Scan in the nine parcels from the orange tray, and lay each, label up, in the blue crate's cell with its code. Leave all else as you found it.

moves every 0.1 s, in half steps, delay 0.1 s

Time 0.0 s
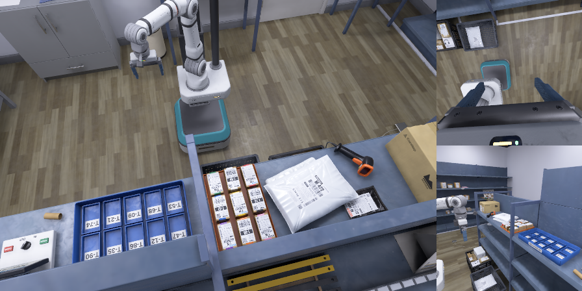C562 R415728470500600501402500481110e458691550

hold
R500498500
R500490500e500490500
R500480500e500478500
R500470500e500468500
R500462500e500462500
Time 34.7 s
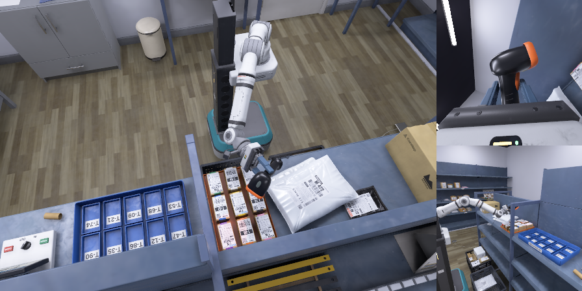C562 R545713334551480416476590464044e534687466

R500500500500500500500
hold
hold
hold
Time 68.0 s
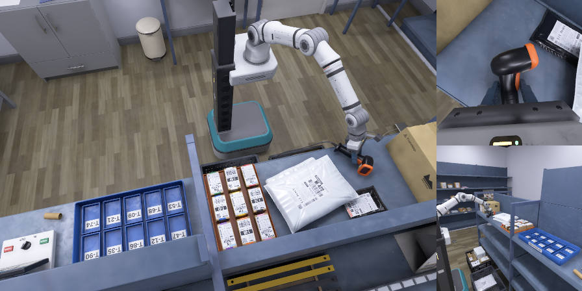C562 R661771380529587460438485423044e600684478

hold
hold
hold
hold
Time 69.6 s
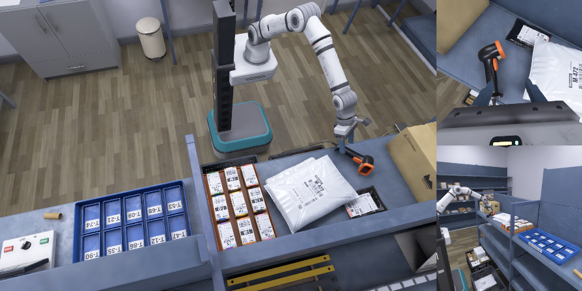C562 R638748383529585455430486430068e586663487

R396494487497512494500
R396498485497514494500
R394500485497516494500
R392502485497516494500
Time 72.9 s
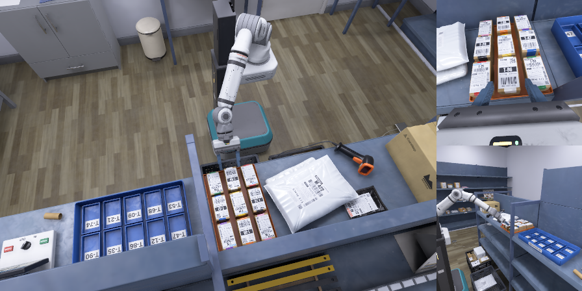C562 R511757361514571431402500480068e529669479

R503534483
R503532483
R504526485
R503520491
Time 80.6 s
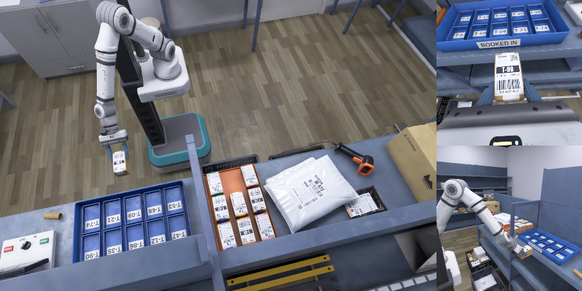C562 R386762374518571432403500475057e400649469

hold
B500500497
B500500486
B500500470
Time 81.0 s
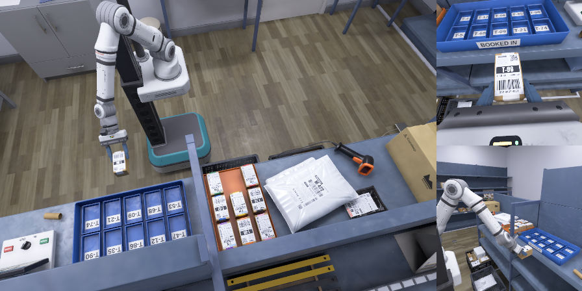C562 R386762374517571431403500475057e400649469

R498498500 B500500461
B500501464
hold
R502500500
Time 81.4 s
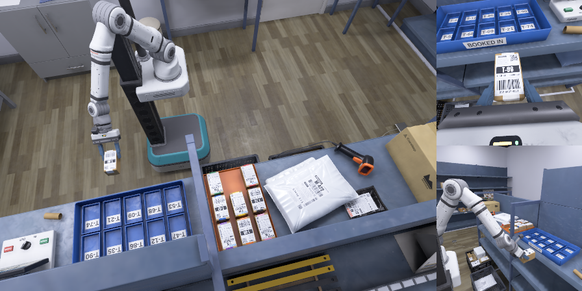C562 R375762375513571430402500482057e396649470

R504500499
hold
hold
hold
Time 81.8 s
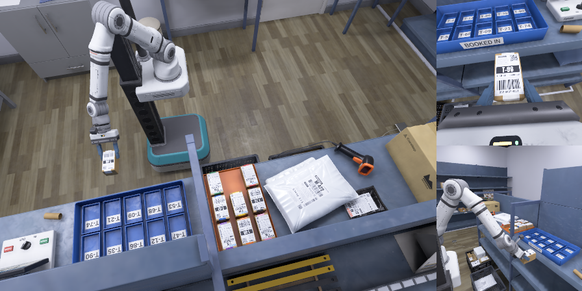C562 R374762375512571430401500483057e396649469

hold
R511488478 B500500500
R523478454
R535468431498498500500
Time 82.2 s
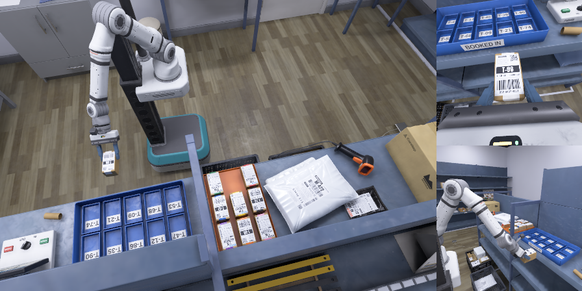C562 R376761372512571430401500483057e396649469

R542460420
R544456412498498498500
R546462409498498498500
R545474407498498498500
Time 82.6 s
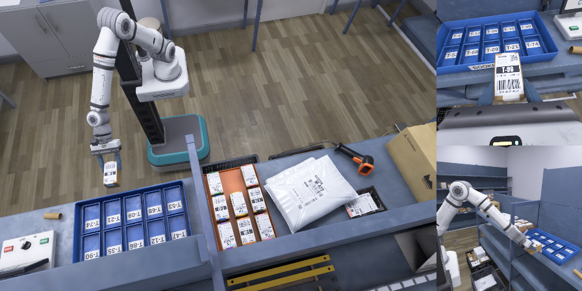C562 R384753355513570430402500482057e401651464

R545482405
R547486405500498500500
R547490403
R545492403500498500500
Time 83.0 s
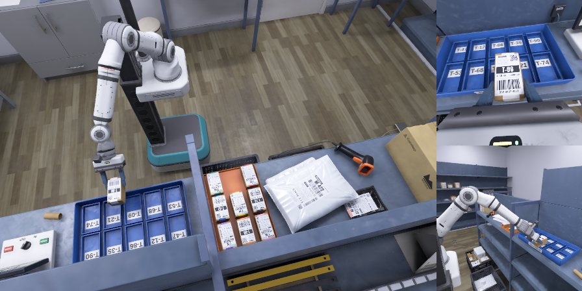C562 R394750334514570430402500480057e405658454

R545496403500498500500
R545496403500498500500
R547498403
R545498405498498498500
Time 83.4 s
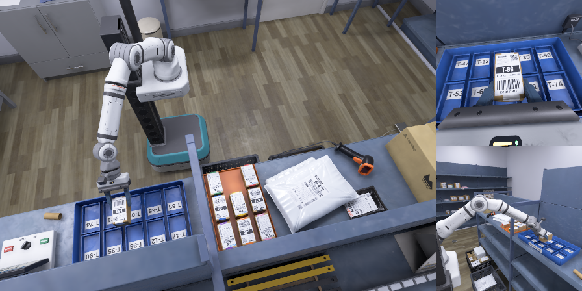C562 R403750313515571431402500479057e409671441

R542498410
R534498425498498500500
R524502447
R514500473
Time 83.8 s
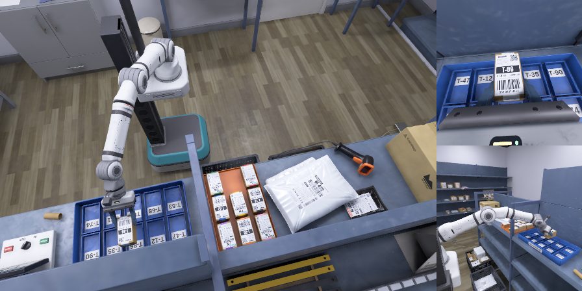C562 R411750296516571431403500477057e412691429

hold
hold
R498498500
hold
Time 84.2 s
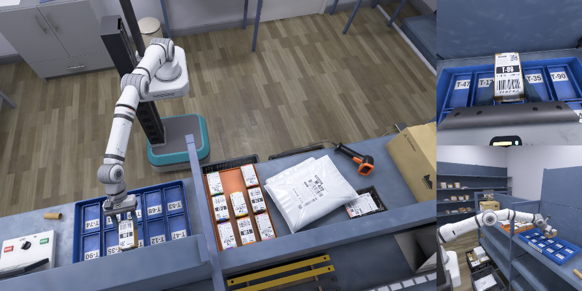C562 R413750294516571431403500477057e413697426

hold
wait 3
R500496500
hold
hold
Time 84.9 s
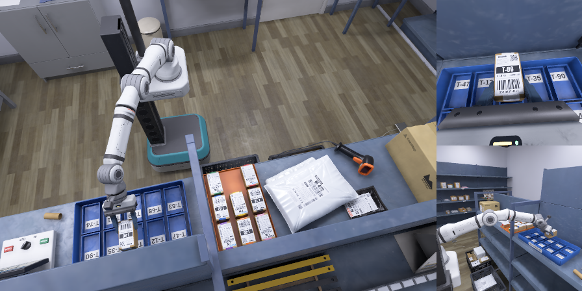C562 R412750294516571431403500477057e413697426

hold
R502516498
R504534497500500498500
R503548495
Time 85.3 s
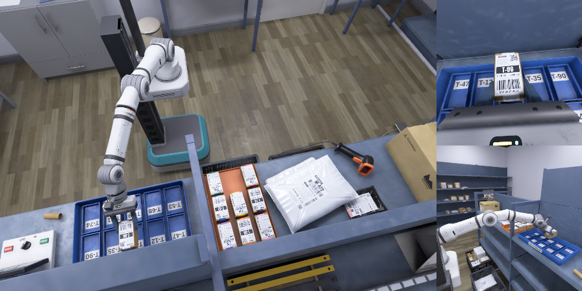C562 R413752294516571431403500477057e413698426

R501552496
R500552498
R500548500
R500534500
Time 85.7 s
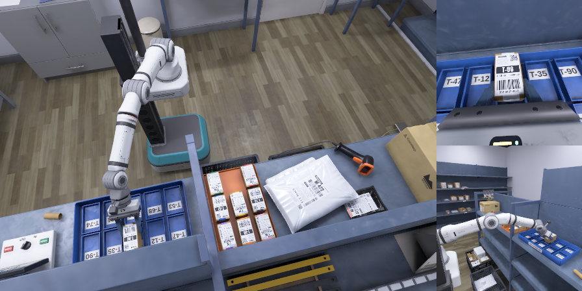C562 R413764293516571431403501477057e413703424

R500518502
R500506502
hold
R500500500
hold
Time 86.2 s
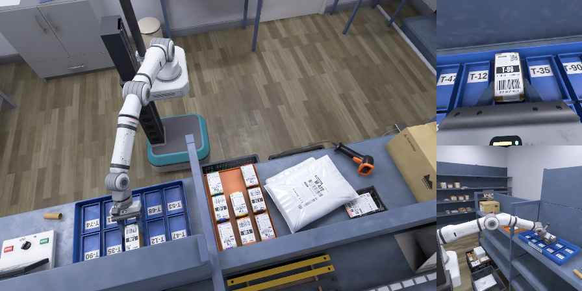C562 R413767293516571431403500477057e413705424

hold
hold
R500500500500500500511
hold
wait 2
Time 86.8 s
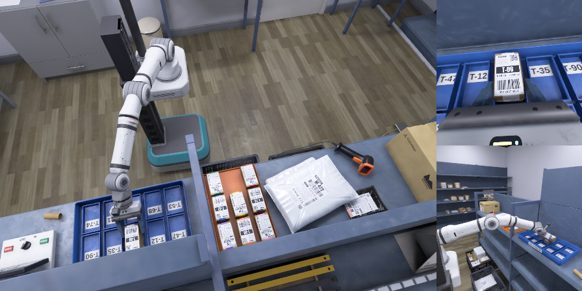C562 R413767293516571431403500477068e413705424

R499490504
R496472515
R499448533502500500500
R505432554504500501500
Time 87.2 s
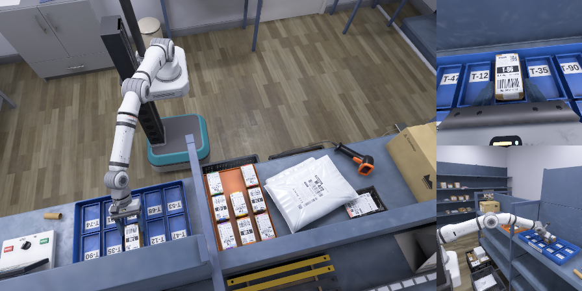C562 R412764295516571431403500477068e413701425

R518436574507500503500
R533454590509500505500
R547474598511500504500
R553486601511500506500
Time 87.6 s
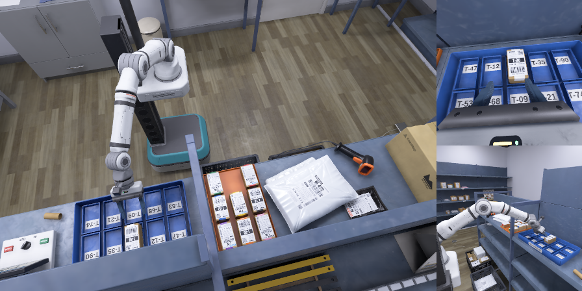C562 R417752311515574434403499478068e415678435

R557492600511500506500
R559498598513500506500
R559504598513500506500
R559508600513500506500
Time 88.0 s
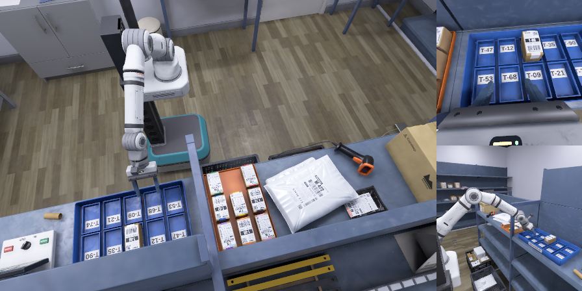C562 R429750332511580440403497478068e422661448

R559506600515502506500
R559504598515502506500
R560504593515502506500
R561504587513500506500
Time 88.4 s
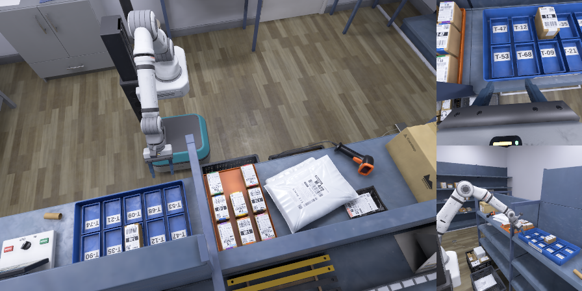C562 R441751353507585448403495478068e428651460

R561504577513500506500
R562504569513502506500
R565502562513502506500
R572500555511500504500
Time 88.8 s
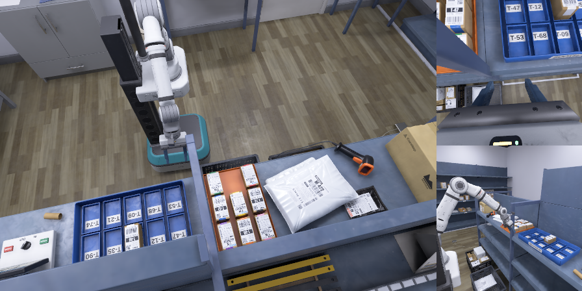C562 R455752369503590456403492479068e434646469

R580500545511500504500
R589500536513502506500
R595502523513502506500
R595502509513502506500
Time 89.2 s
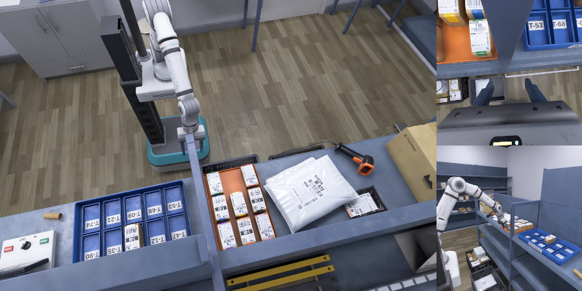C562 R472752379498593464403490479068e442645472

R587500498511500504500
R581500487509500505500
R575500475509500503500
R569502464509500503500
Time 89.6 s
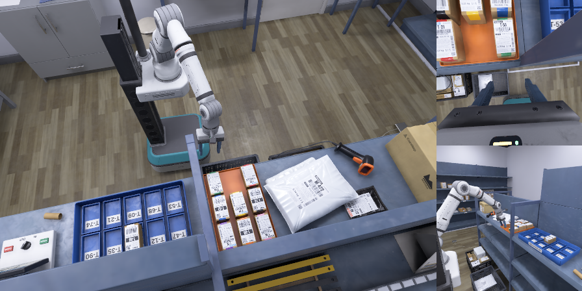C562 R490752377494595471403487479068e452651467

R557504450509500503500
R541504439507500503500
R519506432504500501500
R499506433504500501500
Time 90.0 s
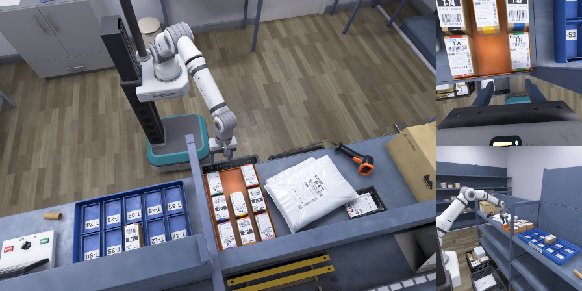C562 R501753366492597477403487478068e461663457

R488506441
R484506450502500502500
R481506459
R479504461
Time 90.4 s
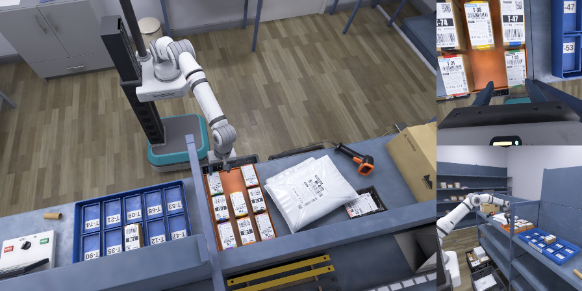C562 R499754354491597479403486478068e462674448

R478504465500500500500
R481508469502500500500
R484508476
R492504487
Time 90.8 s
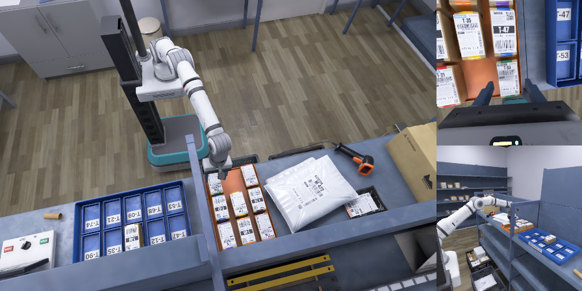C562 R494756347491598480403486478068e461681442

hold
hold
hold
R501512496502498498500
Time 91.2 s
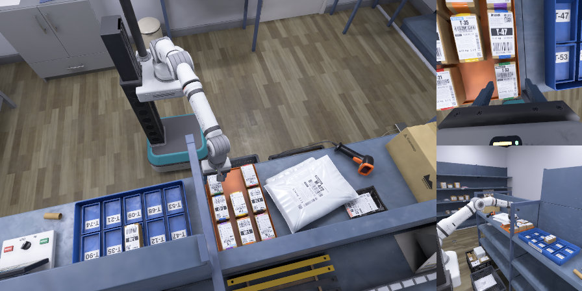C562 R494756346491598480403486478068e460682441

R503528493501498496500
R503544491501498494500
R505550491501498492500
R503544493503498491500
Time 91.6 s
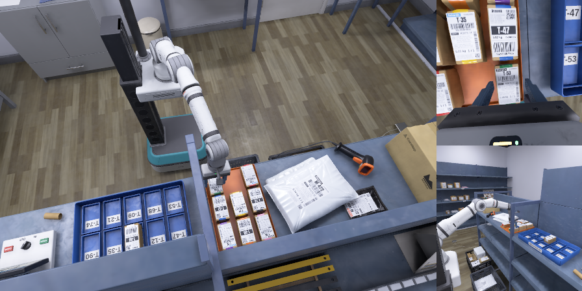C562 R494763345495598481403490476068e460685439

R501532496
R502516500
R502508502500500498500
hold
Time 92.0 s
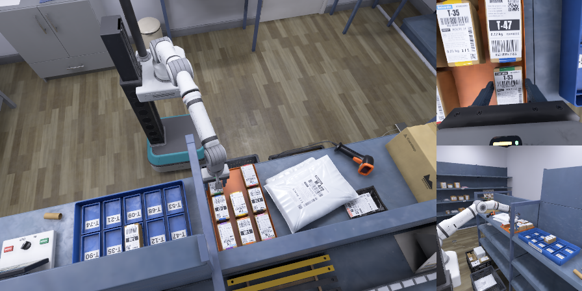C562 R495768344498598482403493476068e460688438

hold
hold
R500500500500500500496
hold
hold
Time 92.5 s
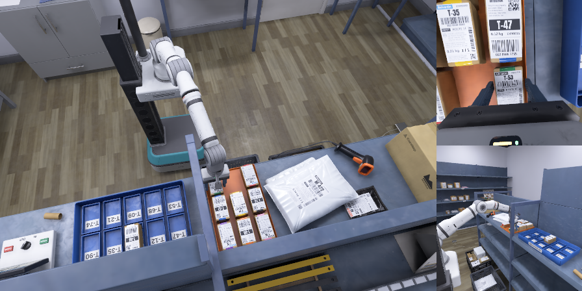C562 R495769344498598482403494476068e460688438

R500498500500500500496
hold
R500500500500500500496
hold
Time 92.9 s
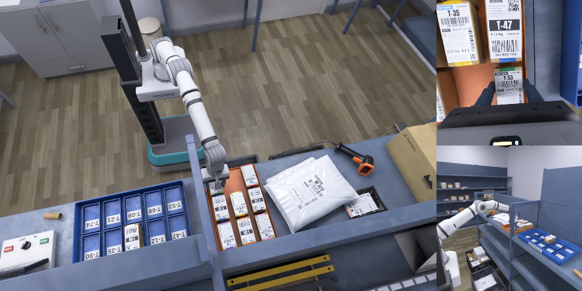C562 R495769344498598482403494476059e459688438

R500500500500500500496
hold
R500500500500500500496
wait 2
R500484502
R503468504
R510460509500500502500
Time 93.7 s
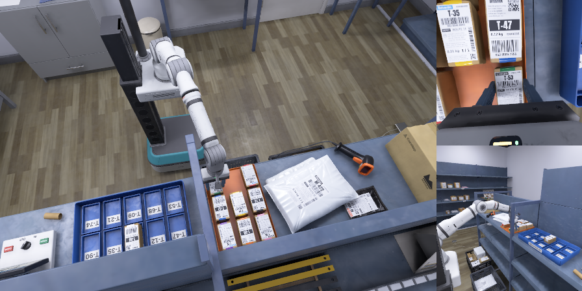C562 R495768344498598482403494476057e459687438

R517464517
R522470525498500502500
R521474531498500502500
R520478537501500504500
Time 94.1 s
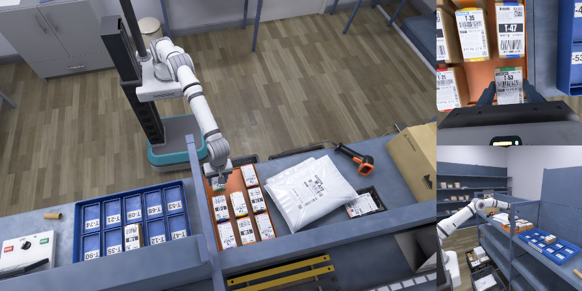C562 R498760347497598482403493476057e461683441

R519482543
R513484553500502502500
R505484564
R494488574
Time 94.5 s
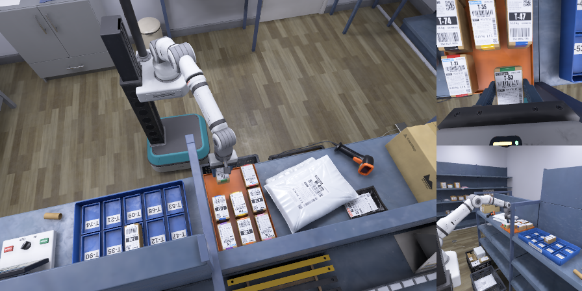C562 R502757356495598482403491476057e462675447

R483492580
R471496580502500498500
R458496578501500496500
R443498570503500495500
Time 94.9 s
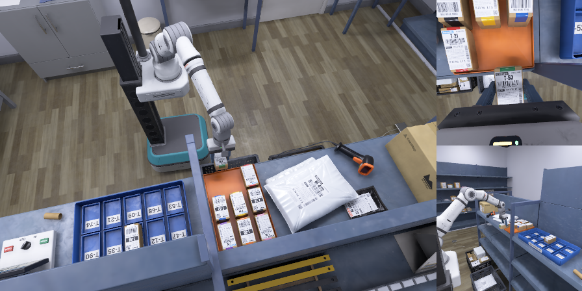C562 R499755373496598481403491476057e459661458

R431496558
R419496540502500498500
R410496521502500498500
R407494501504500497500
